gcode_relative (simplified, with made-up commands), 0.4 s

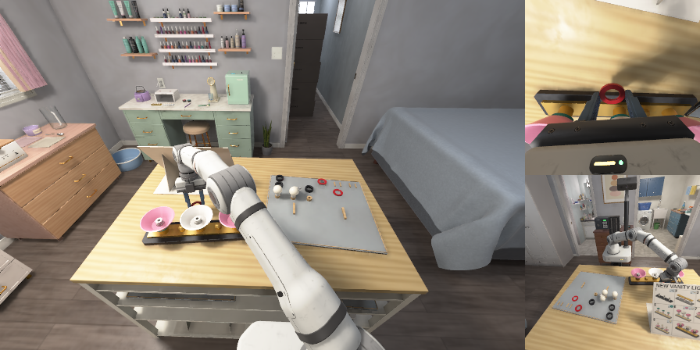R 567 454 896, -25 -7 -97, 24 -97 0, 46. Base. Camera 9 153 1514, 78 2 -63, 3 -100 0

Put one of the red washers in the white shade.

G91 G1 X2.1 Y-0.4 Z57.4 A0.0 B0.0 C0.0 S42.1
